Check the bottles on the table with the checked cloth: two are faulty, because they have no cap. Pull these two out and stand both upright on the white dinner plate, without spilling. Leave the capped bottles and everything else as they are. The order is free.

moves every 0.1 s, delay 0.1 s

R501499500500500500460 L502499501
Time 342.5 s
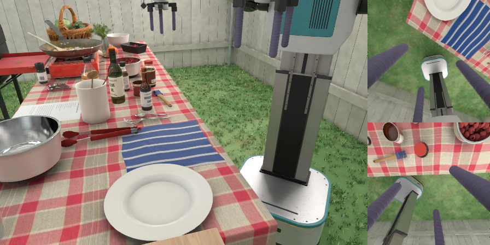C527 R473554612500600500414500551116e494476518 L547535410500600500414500551116e627440460

R500501494498499501460
R498503485496497503460
R496506475493494506473
R495507468490492508500
R495507466489491509500
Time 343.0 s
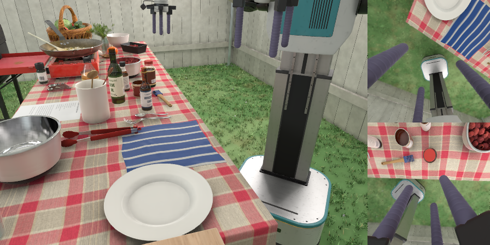C527 R471557604494599492411498545067e497473517 L547535411500600500414500551116e627440460

R495507467488491509500
R495507469487491509500
R495506470487490509500
R495505471487490510500
R497504471488491510500
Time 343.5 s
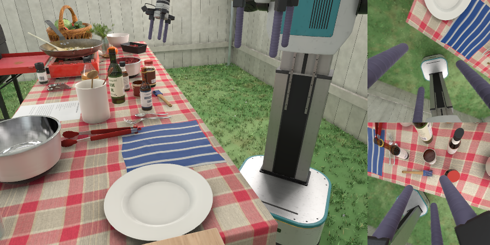C527 R468561586481592467405491529067e502460521 L547535411500600500414500551116e627440460

R497504472488491509500
R497504472487490509500
R497504473487490509500 L501499500
R497504473488491509500
R497504472488491509500
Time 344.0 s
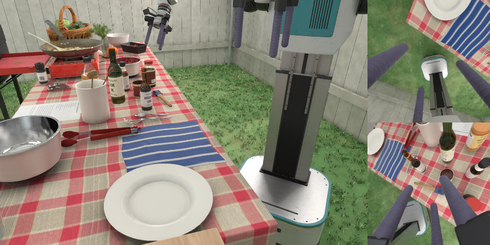C527 R465565570475577442403479514067e503451535 L547535410500600500414500551116e627440460

R498504472487491510500
R498504472487491510500
R498504470488490509500
R497505469489490509500
R497506468489491509500
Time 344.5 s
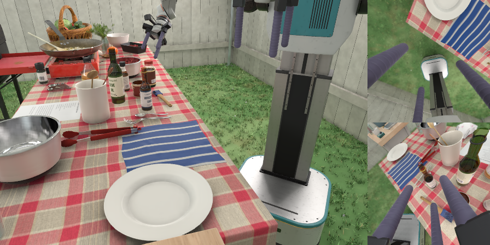C527 R463568553476557421407464503067e501449553 L547535411500600500414500551116e627440460

R498505472490493507500
R498504477492495505500
R500502486496497504500
R501500495499499502500
hold
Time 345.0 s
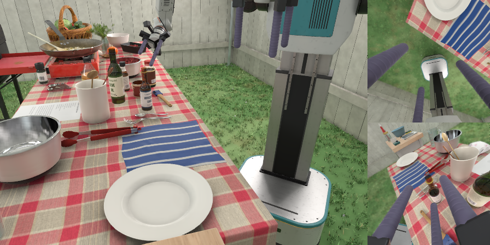C527 R462571540479542412411454499067e498453565 L547535411500600500414500551116e627440460

hold
hold
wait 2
R503498501
hold
R502498501
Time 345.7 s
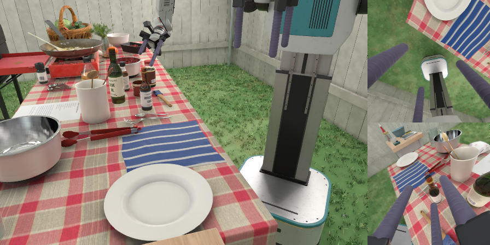C527 R462571540479542412411455499067e498453565 L547535410500600500414500551116e627440460

hold
hold
R499503492
R496508482
R494513471
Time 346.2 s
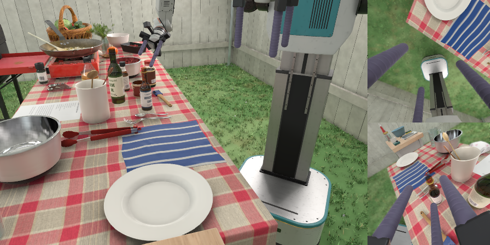C527 R461572538479542412411455499067e497454564 L547535411500600500414500551116e627440460

R492516464
R492515466500500500500
R494513471
R496509478
R498505486
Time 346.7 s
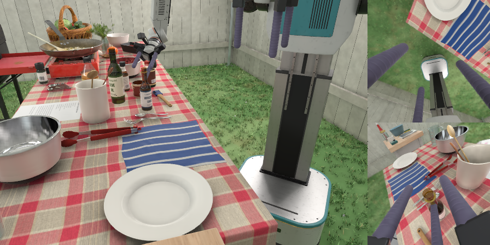C527 R457580520480542411411455499067e493459559 L547535410500600500414500551116e627440460

R500502493
hold
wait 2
R502499501500500500460
R502499501500500500460
R501498500500500500460
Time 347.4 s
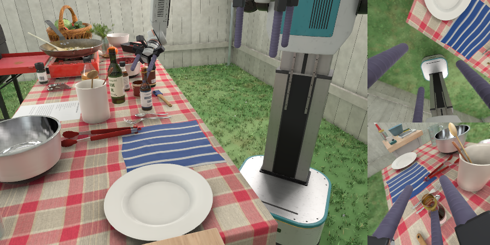C527 R456582517480542412411455499067e492461557 L547535410500600500414500551116e627440460

R501498500500500500460
R501499500500500500460
R502499501500500500490
R502499501500500500490
R501499500500500500490
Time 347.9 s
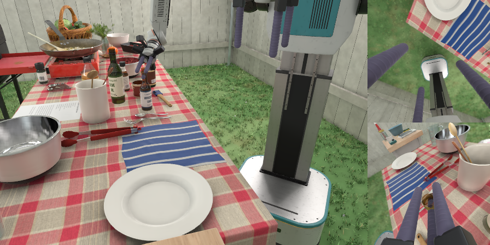C527 R456582517480542412411455499027e492460557 L547535410500600500414500551116e627440460

R501494500
R502486499
R502478495
R503472489
R505472482
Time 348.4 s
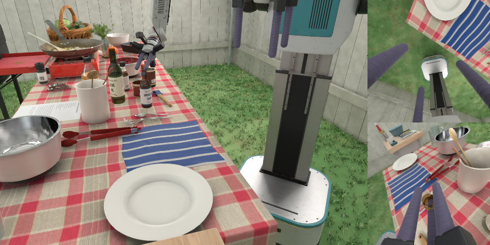C527 R456577517480543412411455499027e495456554 L547535411501600500414500551116e627440460

R505477475
R506483467
R507487459
R508491453
R509495449
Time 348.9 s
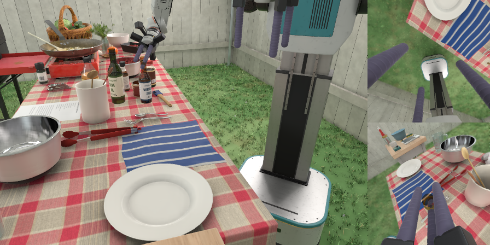C527 R459566500480542412411455499027e504447543 L547535410500600500414500551116e627440460

R510497448
R510498448500501500500
R510497448
R510497447
R510498447
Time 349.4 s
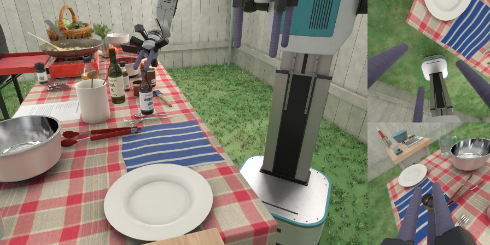C527 R463565471479542412411455500027e512446525 L547535410500600500414500551116e627440460

R509498447
R509497448500501500500
R509497447
R509497447
R509497447
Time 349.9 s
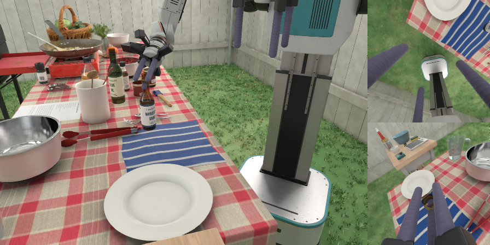C527 R468566440479542412411455500027e522449508 L547535410500600500414500551116e627440460

R509497447499501501500
R509497448
R509497448500501500500
R508496447
R508496447
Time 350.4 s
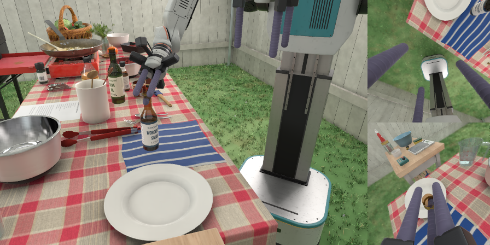C527 R473566410478542412411455501027e532455495 L547535410500600500414500551116e627440460

R509496447
R509497448
R508497448
R508498449
R507501452500501501500
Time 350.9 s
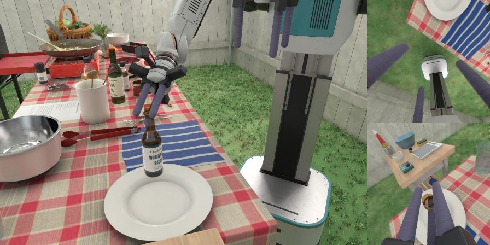C527 R478566380478542412411455501027e537465485 L547535410500600500414500551116e627440460

R506504462
R504507475
R501506488
R500501497
hold
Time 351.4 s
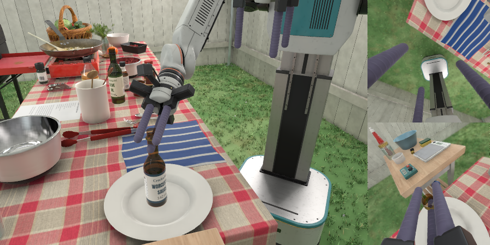C527 R481571362477542412411455502027e538477478 L547536410500600500414500551116e627440460

hold
hold
hold
hold
R500497501
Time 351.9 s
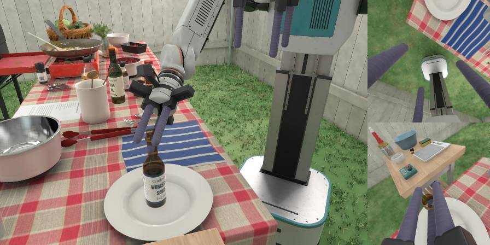C527 R481570362477542412411455502027e538477478 L547535410500600500414500551116e627440460

hold
hold
hold
R502506500
R502514500
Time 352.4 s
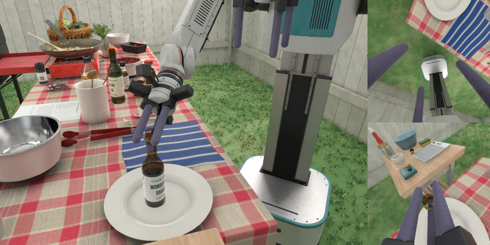C527 R480570362477542412411455502027e538477478 L547535410500600500414500551116e627440460

R502518501
R502516501
R503511501
R502506501
R502502501
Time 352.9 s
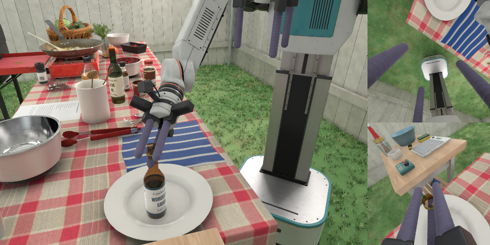C527 R480579361477542412411455502027e538484476 L547536410500600500414500551116e627440460

hold
hold
hold
hold
hold
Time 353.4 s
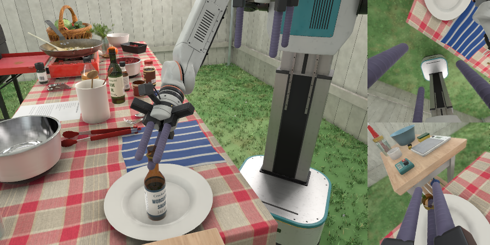C527 R481580361477542412411454502027e538485475 L547535410500600500414500551116e627440460

R502498501
hold
hold
hold
R502498501500500500540
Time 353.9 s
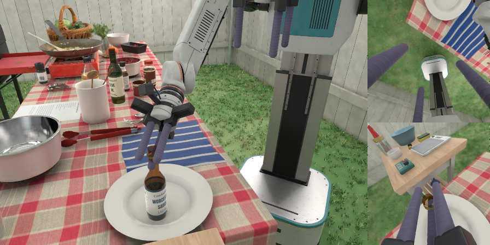C527 R481580361477542412411454502027e538485475 L547535410500600500414500551116e627440460

R502498501500500500540
R501498501500500500540
R501500501500500500529
hold
hold
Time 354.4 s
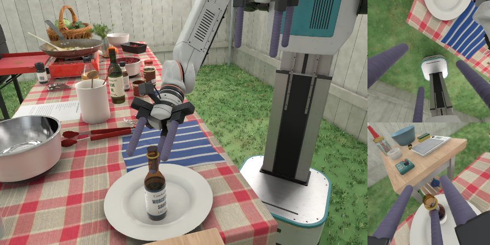C527 R481580361477542412411455502067e538485475 L547535410500600500414500551116e627440460

hold
R502498501
R503495506
R505491515
R508487527
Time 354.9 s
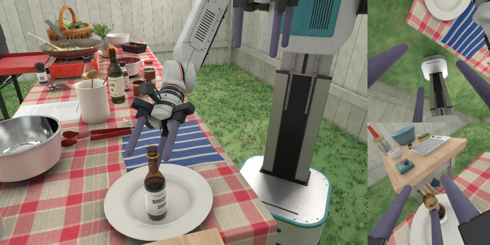C527 R481580362477542412411455502073e538484476 L547535410500600500414500551116e627440460

R511481537
R510479544500501499500
R508479547501502499500e499464520
R503481548502504499500e496465523
R498483549502506497500e501469520
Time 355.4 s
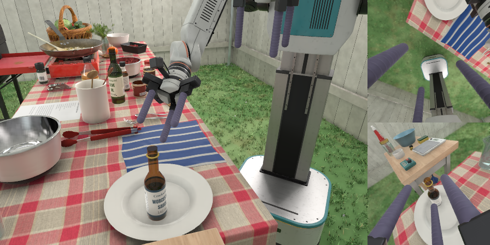C527 R485570383475543413411455503073e543465482 L547535410500600500414500551116e627440460

R493485550502508497500e502473519
R487487550503509497500e500476519
R484489551503509496500e499479519
R482489551503510496500e497480520
R482490550503511496500e497481521
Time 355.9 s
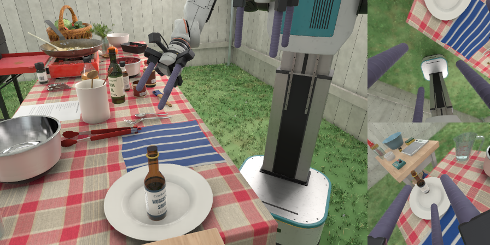C527 R480562411465548419410460515073e545449494 L547535410500600500414500551116e627440460

R481489550503511496500e498482521
R482490551504511496500e499483522
R482490551504512496500e504485518
R482490551504513496500e505486517
R482489551504513496500e502486520
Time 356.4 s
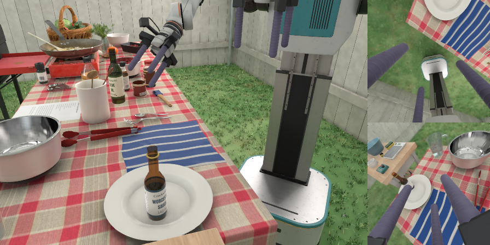C527 R469557439453556431412465532073e545438506 L547535411500600500414500551116e627440460

R482490551504512496500e499486523
R482490552504512495500e498487524
R482491552504513495500e499488525
R482491551504513496500e498490524
R483493552504513496500e497491523
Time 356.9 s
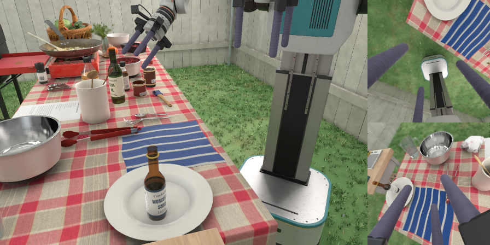C527 R458552467444564448419470550073e545429521 L547535411500600500414500551116e627440460

R483494552505513496500
R483496553505513496500
R483497552504512496500
R484498552504512496500
R484498553504512496500
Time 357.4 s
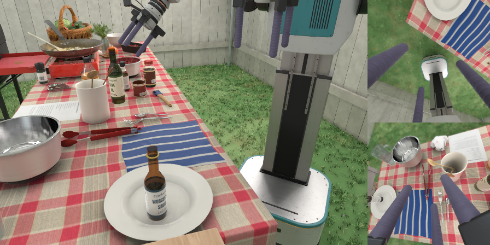C527 R448550496440572466430472566073e543425535 L547535410500600500414500551116e627440460

R484498553504511496500
R484498552503511497500
R484498552503511497500
R484498552504510497500
R483500550503509497500
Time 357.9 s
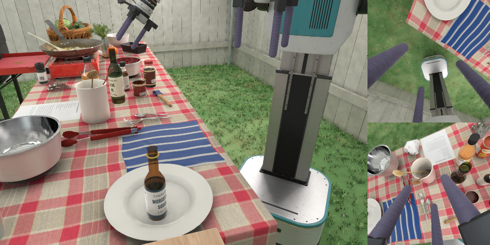C527 R439550522440578482441473576073e538424549 L547535411500600500414500551116e627440460

R482504547503508498500
R483508538503506498500
R486510522502505499500
R491508511
R497503503501501500500
